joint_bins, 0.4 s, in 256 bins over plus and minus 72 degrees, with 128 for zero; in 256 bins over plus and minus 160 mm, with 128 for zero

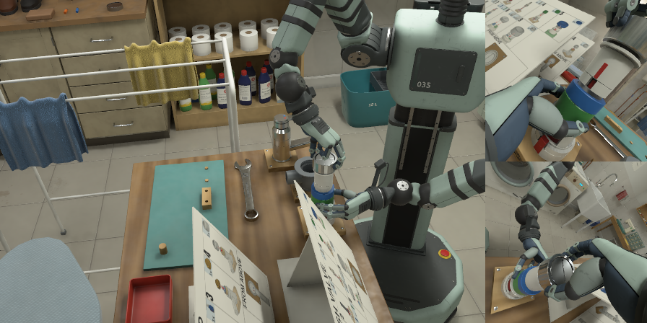R joints 156 16 -27 120 -41 -30 -77, 405 -248 222, 0 0 -100, 39 92 0, 53, tips 12 6 105, 20 71 106, 5 71 105, -8 36 47. L joints 66 -3 49 81 -48 26 -22, 408 -244 89, -12 -99 -8, -99 12 -2, 51, tips 15 -8 105, 20 -72 107, 7 -71 105, -9 -37 47. Torso joints 741. Base. Camera 1326 -135 950, -74 -26 -62, -29 95 -6

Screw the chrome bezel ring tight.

140 109 131 156 149 181 189 120 128 128 128 128 128 128 128 128 128 128 128 128 128 128 128 128 128 128 128 116 128 128 128 128 128 128 128 128 128 128 128 128 128 128 128 128
